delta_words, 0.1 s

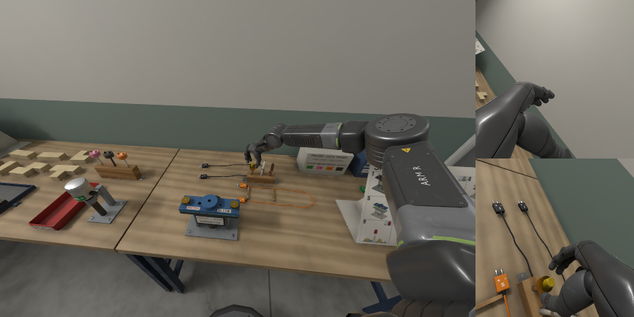R 74 490 573, 0 100 0, -57 0 82, 38, tips 15 20 124, 23 73 125, 6 73 125, -10 41 66, -21 39 59. L -264 -19 187, 50 8 86, 84 19 -50, 96, tips 15 12 123, 21 -106 124, 4 -106 125, -13 -107 122, -28 -104 102. Base. Head -15 38. Camera 1428, 0 63 78, 100 -1 0

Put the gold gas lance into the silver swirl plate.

R down 17 tipaway 0t500500500r500500499l500500500 L right 0 tipaway 0 B500500500
